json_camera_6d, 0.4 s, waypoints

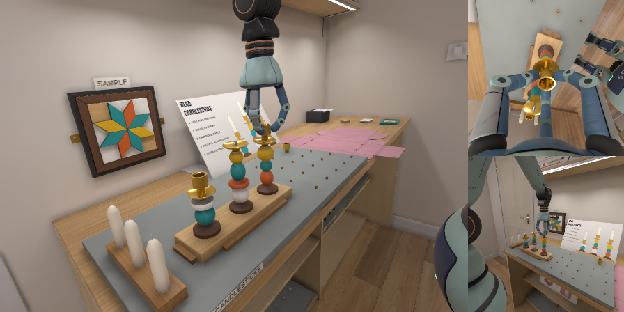R 69 -66 529, 9 95 31, 56 20 -81, 26, tips 0 -22 145, 18 12 145, -17 9 145. Base. Camera 1109, -9 -95 -31
{"arm": {"position": [0.069, -0.066, 0.529], "rotation": [0.826, -0.245, 0.508, 0.556, 0.205, -0.806], "gripper": 0.026, "thumb": [0.000, -0.022, 0.145], "index": [0.018, 0.012, 0.145], "middle": [-0.017, 0.009, 0.145]}, "base": [0.000, 0.000, 0.000]}

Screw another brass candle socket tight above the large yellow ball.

{"arm": {"position": [0.069, -0.065, 0.530], "rotation": [0.810, -0.250, 0.531, 0.579, 0.198, -0.791], "gripper": 0.008, "thumb": [0.000, -0.014, 0.142], "index": [0.008, 0.003, 0.141], "middle": [-0.005, 0.004, 0.140]}, "base": [0.000, 0.000, 0.000]}
